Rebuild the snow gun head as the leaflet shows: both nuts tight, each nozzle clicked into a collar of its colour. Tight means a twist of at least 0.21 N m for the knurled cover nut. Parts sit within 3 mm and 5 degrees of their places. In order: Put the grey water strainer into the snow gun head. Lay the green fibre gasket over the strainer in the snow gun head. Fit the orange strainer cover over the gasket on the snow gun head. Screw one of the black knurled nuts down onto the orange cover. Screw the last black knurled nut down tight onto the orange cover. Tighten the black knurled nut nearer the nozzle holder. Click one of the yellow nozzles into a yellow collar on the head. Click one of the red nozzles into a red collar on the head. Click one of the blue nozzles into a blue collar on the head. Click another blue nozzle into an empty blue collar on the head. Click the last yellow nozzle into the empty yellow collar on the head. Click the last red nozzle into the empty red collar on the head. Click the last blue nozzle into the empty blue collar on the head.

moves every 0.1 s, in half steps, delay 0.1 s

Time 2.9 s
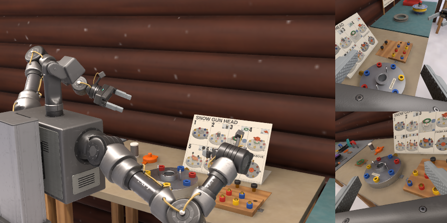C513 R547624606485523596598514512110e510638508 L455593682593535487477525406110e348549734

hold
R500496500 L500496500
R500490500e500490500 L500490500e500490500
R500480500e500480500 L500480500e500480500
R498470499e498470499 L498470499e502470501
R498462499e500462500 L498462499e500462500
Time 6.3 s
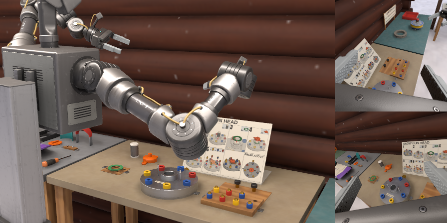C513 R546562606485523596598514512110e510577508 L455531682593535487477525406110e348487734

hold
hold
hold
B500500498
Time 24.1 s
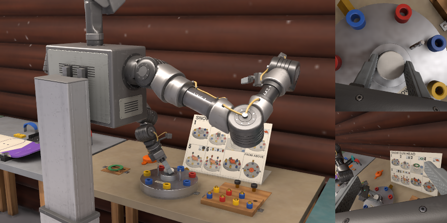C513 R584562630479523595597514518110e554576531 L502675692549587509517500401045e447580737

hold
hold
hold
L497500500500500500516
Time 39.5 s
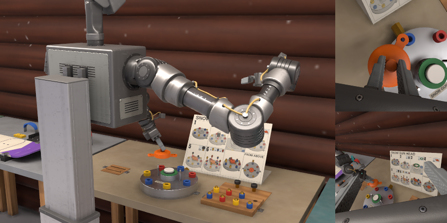C513 R585562631479523595597514518110e554576531 L496658718548587510519501402021e426569756

L529484390498548499500
L525494402500544500500e551498470
L517512431500538500500e532512476
L508528464500526500500e511520488
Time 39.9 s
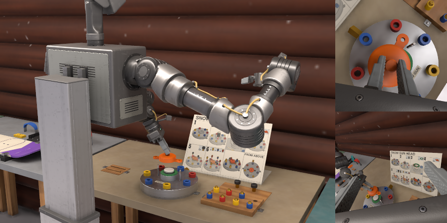C513 R585562631479523595597514518110e554576531 L501655696549587493485500401021e436568750

L501526488498514499500e498518496
hold
hold
hold
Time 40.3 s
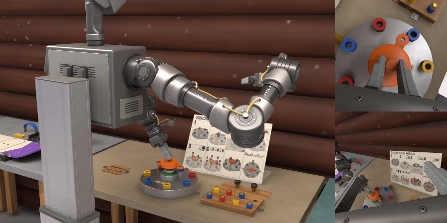C513 R585562631479523595597514518110e555576531 L503660691548587486472500404021e437571748

hold
L500500500
L497504500500498500500
L497506500
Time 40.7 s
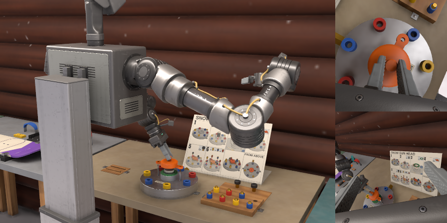C513 R585562630479523595597514518110e554577531 L503660691548587487473500404021e437571748

L497508500
L500510500
L498512499
L498512499
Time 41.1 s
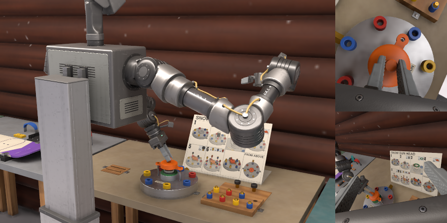C513 R585562631479523595597514518110e554577531 L502662691548587487473500404021e437573748

L499510502
L499510502
L499510502
L500510500
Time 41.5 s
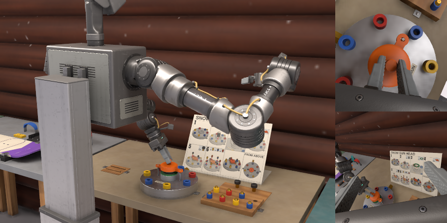C513 R585562631479523595597514518110e554577531 L502664691548587487474500404021e437575748

L500510500
L498512499
L498512499
L500510500
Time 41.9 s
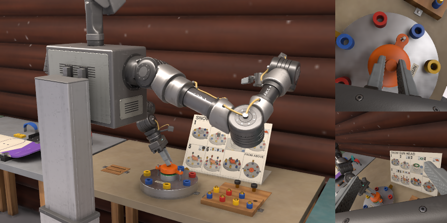C513 R585562630479523595597514518110e554577531 L502667691548587487473500404021e436577747

L500506500
L499498502
hold
hold
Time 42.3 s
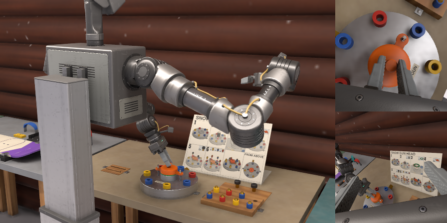C513 R584562630479523595597514518110e554577531 L502667691548587487473500404021e436578747

hold
hold
hold
R502516518500500500497 L500500500500500500519
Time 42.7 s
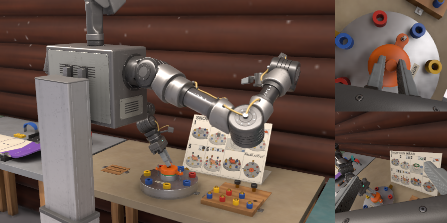C513 R585562631479523595597514518110e554577531 L502667691548587487473500404021e436578747

R505536538500500500492 L500496500500500500520
R508558557 L500478500500498500500
R513568568500500500494 L498458506500494500524
R513576575 L489444526500482500500
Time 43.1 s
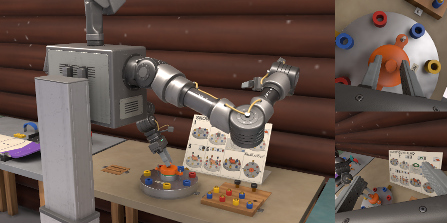C513 R585568637478523595597514519102e556577533 L502666691548587487474500404039e436576747

R512580577500502500495 L474440550499472502509
R511582579 L460452574499464502500
R509582577501502498494e521536554 L452470589499462502509
R507586573e517552563 L449484596502460501500
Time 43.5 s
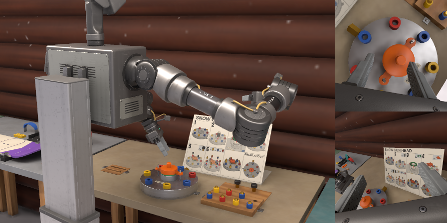C513 R588585653478523595597515519091e560578539 L498655700549587495491500400058e432568753

R504590571498500499495e513554565 L450488599500460503509
R499596563486498495500e517536566 L451492597499462502500
R498600555473496490494e523518568 L448492598499462502509
R494604550460494487500 L445494598502460501500
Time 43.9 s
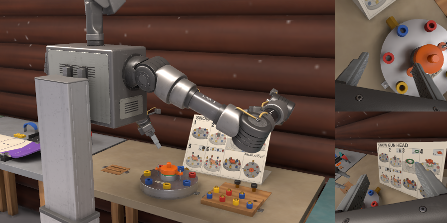C513 R589603667478526594597514519080e563587552 L488652720548587509519499402076e419564760

R490608542453494484495 L445494598502460501509e445478520
R487610535448494480500 L448492598499460502500e445472520
R486612530448492480494 L448492598499460502509
R486610527449492481500 L447492595500462503500
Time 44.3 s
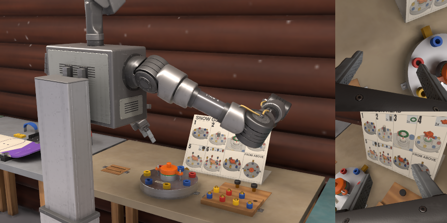C513 R587625676479556580598509520069e569588568 L477650740543588521546499411094e406559765

R485610524449492481495 L447494592502462501507
R485606521449492481500 L450500587500464500500
R485606521448492483495 L456508576499468502500
R484608523447494482500 L469522551500474503500
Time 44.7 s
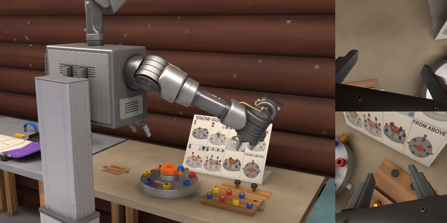C513 R584648681483582554597504524058e571589588 L466649759535588532568499426110e395557767

R485606524449494481495e482496637 L484532526502480501500
R489602519451492483500 L494526508
R492592514454492482500 L500510503500496500500
R493574507463494486500
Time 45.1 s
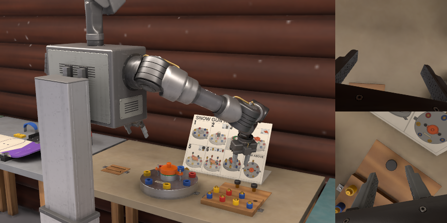C513 R582670686492598520596502528048e568589616 L462654767529588537578500437110e393560766

R494554501474498489500 L500498497
R498530496486500492500
hold
R501502498500500500500
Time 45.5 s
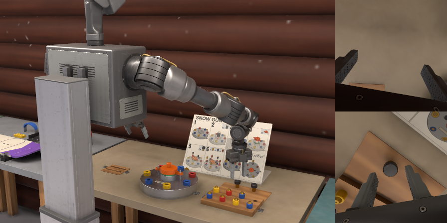C513 R581682687500600500595500531048e559590635 L462654767529588536578500437110e393560766

R500500500
hold
hold
hold
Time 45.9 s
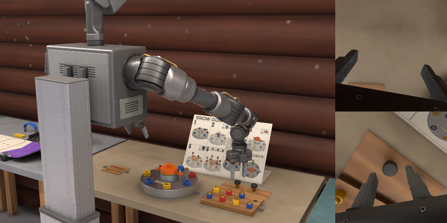C513 R581682686500600500595500531048e559590635 L462654766529588536578500437110e393560766

R498514499
R497530498
R497538498
R500532500
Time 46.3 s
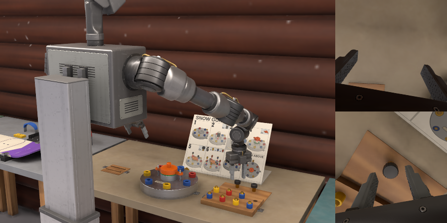C513 R581685686500600500595500531048e558591636 L462654766529588536578500437110e393560766

R499520502
R500506500
hold
R501498498500500500472
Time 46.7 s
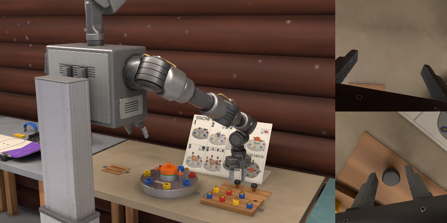C513 R580689686500600500595500531048e555592639 L462654767529588536578500437110e393560766

R500500500
hold
R499502502
hold
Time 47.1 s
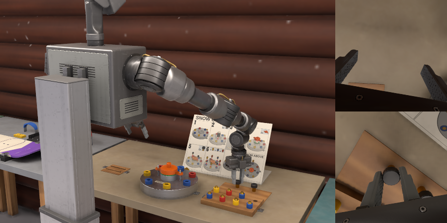C513 R581689686500600500595500531028e555592639 L462654766529588536578500437110e393560766

hold
R500502500500500500491
hold
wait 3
R500482500
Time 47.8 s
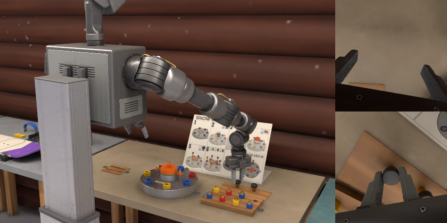C513 R580689686500600500595500531027e555592639 L462654766529588536578500437110e393560766

R496458499500496500500
R481438499500476500500
R461430499502452501500
R436436497500436500500e536470467
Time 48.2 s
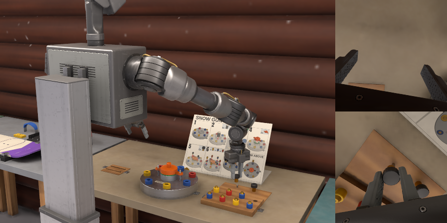C513 R578680686500600500591500541027e559590634 L462654767529588536578500437110e393560766

R415446496500428500500e532460479
R400460496499424502500e525454496
R397468496499424502500e516450512
R397472493497426500500e509446526
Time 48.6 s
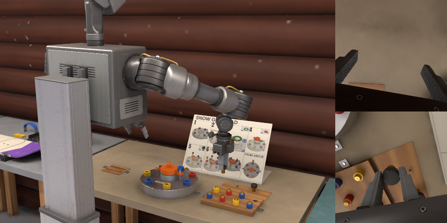C513 R561670686501600501560499580027e566583629 L462654766529588536578500437110e393560766

R396472495499426502500e502440538
R396474495499424502500e495438548
R396472495499424502500e486444554
R396472495497424500500e478460555
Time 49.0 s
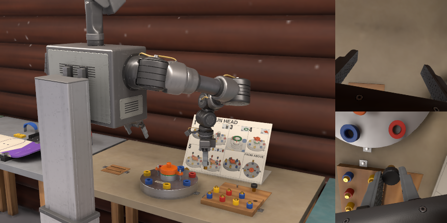C513 R540665685501600501511499599027e567571635 L462654766529588536578500437110e393560766

R397474496499424502500e470464560
R405480496499430502500e464466561
R416488497500438500500e465476553
R442508498500450500500
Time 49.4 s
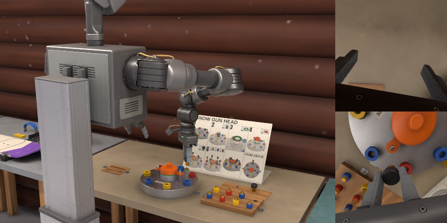C513 R520660684500600500461500592027e561563647 L462654767529588536578500437110e393560766

R470524498500464500500
R491522499499480502500
R498510499
hold
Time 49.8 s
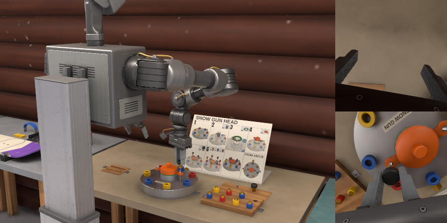C513 R514663684500600500441500581027e557564652 L462654767529588536578500437110e393560766

hold
hold
hold
R500500500
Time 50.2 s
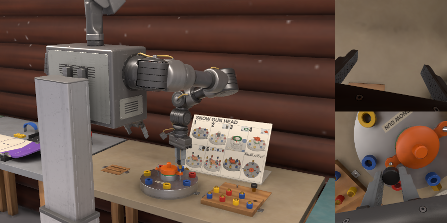C513 R514663684500600500441500581027e557565652 L462654766529588536578500437110e393560766

R500502500501500498500 L500500500
R498506499
R498510499
R498510499
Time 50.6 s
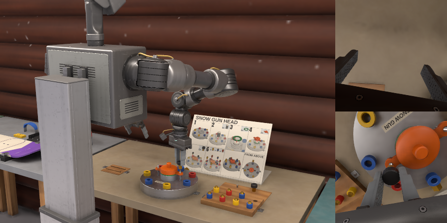C513 R514664683500600500441500581027e556565652 L462654767529588536578500437110e393560766

R500510500
R500512500
R500514500
R500512500
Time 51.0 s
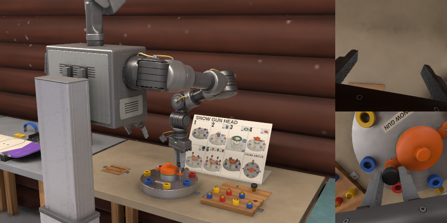C513 R514667683500600500441500581027e556567652 L462654767529588536578500437110e393560766

R500512500
R500510500
R500500500
hold
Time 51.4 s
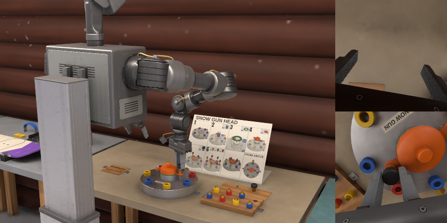C513 R514668683500600500441500581027e556568652 L462654766529588536578500437110e393560766

hold
hold
hold
hold
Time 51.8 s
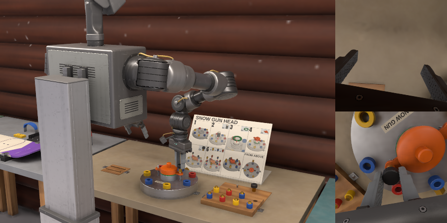C513 R514668683500600500441500581027e556568652 L462654766529588536578500437110e393560766

R499500502500544500500
R499500502500588500500
R497500500500610500500
R497500500500610500500
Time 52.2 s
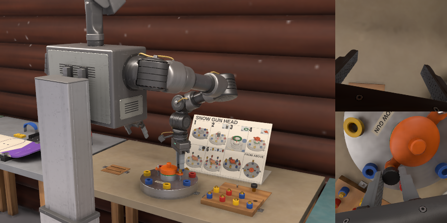C513 R514668683500600500476500597027e556570651 L462654767529588536578500437110e393560766

R498500499500612500500
R498500499500612500500e498506499
R498500499500610500500e499498502
R498500499500610500500
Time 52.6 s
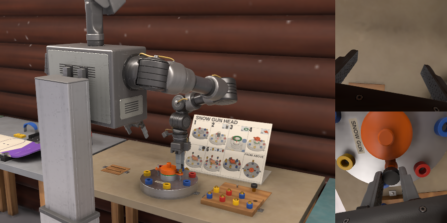C513 R514668684501600500551500586027e556573650 L462654767529588536578500437110e393560766

R498500499500612500500e500500500
R498500499500610500500
R498500499500610500500e500502500
R498500499500610500500e500494503
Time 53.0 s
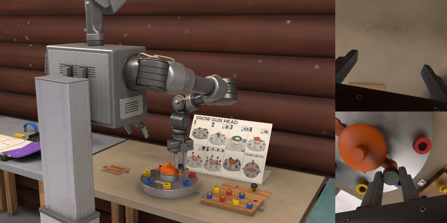C513 R514668684500600500597500524027e556573649 L462654767529588536578500437110e393560766

R498500499500610500500
R498500499500608500500e501506496
R497500500500610500500e500500500
R496500499500610500500
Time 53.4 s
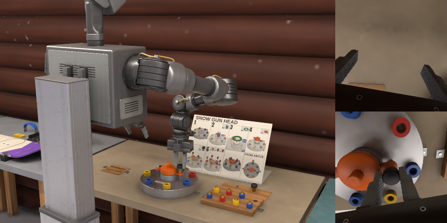C513 R514668684500600500586500449027e557574649 L462654767529588536578500437110e393560766

R496500499500610500500e500500500
R496500499500610500500e500494503
R496500499500610500500
R496500499500612500500e501504498
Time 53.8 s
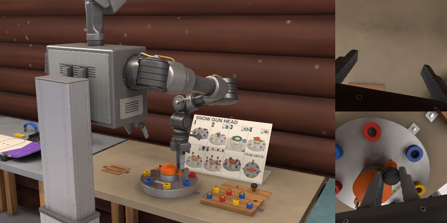C513 R514668683500600500526500403027e557573649 L462654767529588536578500437110e393560766

R497500500500612500500e500500500
R497500500500610500500
R497500500502610501500e500498500
R497500500502612501500
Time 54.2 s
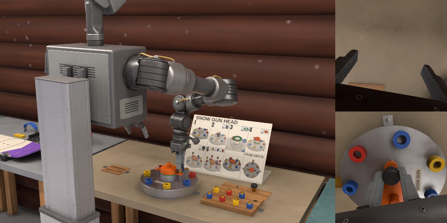C513 R514668683500600500450500413027e557574649 L462654767529588536578500437110e393560766

R497500500500612500500e499500502
R497500500500612500500e497498505
R497500500500610500500
R497500500500612500500e499514494
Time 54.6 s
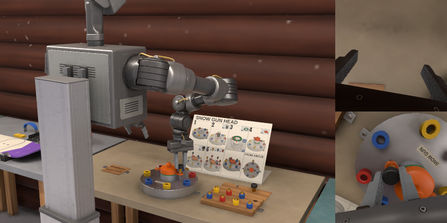C513 R514668683500600500404500474027e557574649 L462654766529588536578500437110e393560766

R497500500500610500500
R497502500500602500510e498508499
R497500500500566500500
R497500500500514500500
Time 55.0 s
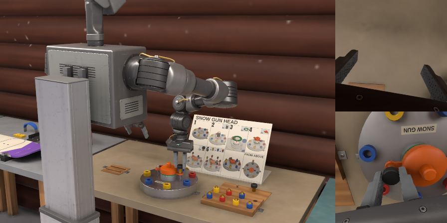C513 R514668683500600500411500545028e557576648 L462654766529588536578500437110e393560766

R502500501500454500500
R502500501500410500500e500478510
R502500501500388500500
R500500500500382500500
